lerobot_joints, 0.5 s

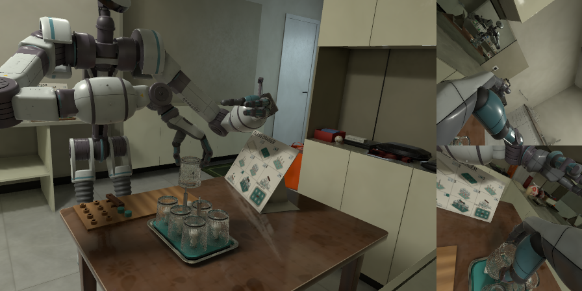R joints 83 24 -84 114 50 -64 37, 550 172 241, 0 1 -100, 57 82 0, 64, tips 22 16 153, 33 99 155, 9 100 155. L joints 28 47 -3 106 115 -43 34, 675 265 455, 1 -100 0, -100 -1 1, 102, tips 21 4 153, 33 -119 155, 9 -119 155. Torso joints 535. Base. Camera 1494 -330 572, -81 53 -24, 53 85 7
{"right_j1.pos": 83.0, "right_j2.pos": 24.4, "right_j3.pos": -84.3, "right_j4.pos": 114.0, "right_j5.pos": 50.2, "right_j6.pos": -63.5, "right_j7.pos": 36.6, "right_grip.pos": 53, "right_thumb_x.pos": 22.1, "right_thumb_y.pos": 16.0, "right_thumb_z.pos": 153.4, "right_index_x.pos": 33.4, "right_index_y.pos": 99.4, "right_index_z.pos": 154.8, "right_middle_x.pos": 8.7, "right_middle_y.pos": 100.4, "right_middle_z.pos": 154.6, "left_j1.pos": 28.2, "left_j2.pos": 47.5, "left_j3.pos": -2.9, "left_j4.pos": 105.8, "left_j5.pos": 115.3, "left_j6.pos": -43.0, "left_j7.pos": 34.3, "left_grip.pos": 86, "left_thumb_x.pos": 21.2, "left_thumb_y.pos": 3.8, "left_thumb_z.pos": 153.2, "left_index_x.pos": 33.5, "left_index_y.pos": -118.7, "left_index_z.pos": 154.7, "left_middle_x.pos": 8.7, "left_middle_y.pos": -118.9, "left_middle_z.pos": 154.8, "t1.pos": 535.2, "forward.pos": 0.0, "left.pos": 0.0, "turn_left.pos": 0.0}

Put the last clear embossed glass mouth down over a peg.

{"right_j1.pos": 79.3, "right_j2.pos": 24.3, "right_j3.pos": -87.1, "right_j4.pos": 112.5, "right_j5.pos": 44.5, "right_j6.pos": -59.6, "right_j7.pos": 36.1, "right_grip.pos": 41, "right_thumb_x.pos": 23.7, "right_thumb_y.pos": 40.8, "right_thumb_z.pos": 149.4, "right_index_x.pos": 32.3, "right_index_y.pos": 87.4, "right_index_z.pos": 153.5, "right_middle_x.pos": 8.6, "right_middle_y.pos": 87.5, "right_middle_z.pos": 152.2, "left_j1.pos": 28.1, "left_j2.pos": 47.4, "left_j3.pos": -3.0, "left_j4.pos": 105.7, "left_j5.pos": 115.3, "left_j6.pos": -43.0, "left_j7.pos": 34.3, "left_grip.pos": 86, "left_thumb_x.pos": 20.8, "left_thumb_y.pos": 3.9, "left_thumb_z.pos": 153.2, "left_index_x.pos": 33.5, "left_index_y.pos": -118.9, "left_index_z.pos": 154.7, "left_middle_x.pos": 8.6, "left_middle_y.pos": -119.1, "left_middle_z.pos": 154.8, "t1.pos": 535.9, "forward.pos": 0.2, "left.pos": 0.0, "turn_left.pos": 0.0}
